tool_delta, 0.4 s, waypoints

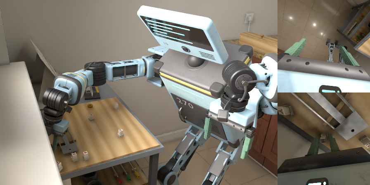R -325 660 879, -21 98 0, 95 20 -22, 31. L 264 468 653, 0 100 0, -68 0 74, 110. Base. Camera 697, 1 43 90, 100 -3 0

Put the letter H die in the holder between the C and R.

R500500500500500500469 L500500500 B500500500
